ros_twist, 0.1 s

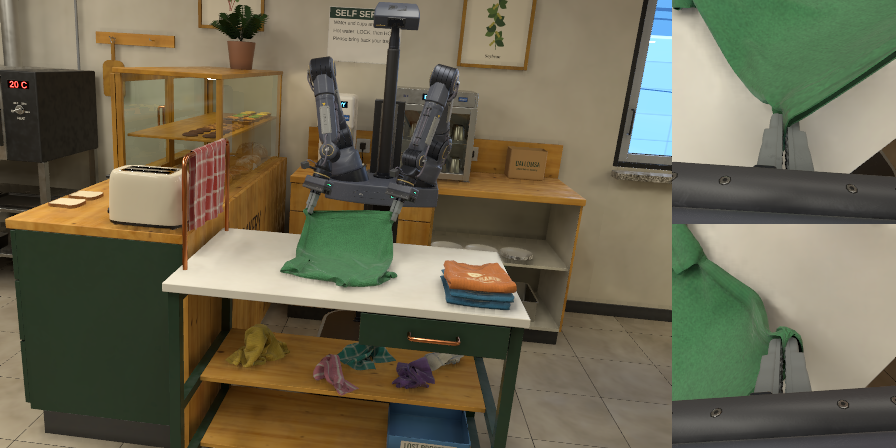R 439 -245 921, 30 -25 -92, -66 -76 -1, 3. L 435 60 920, 30 -26 -92, -65 -76 0, 3. Base. Camera 2510 82 1452, -96 -10 -27, -12 99 6

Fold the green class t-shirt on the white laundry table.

right_twist: {linear: {x: -0.111, y: -0.004, z: -0.097}, angular: {x: 0.18, y: 0.18, z: -0.18}}
right_gripper: {position: 0.005}
left_twist: {linear: {x: -0.110, y: 0.002, z: -0.096}, angular: {x: 0.15, y: 0.19, z: -0.13}}
left_gripper: {position: 0.001}
cmd_vel: {linear: {x: 0.000, y: 0.000}, angular: {z: 0.00}}
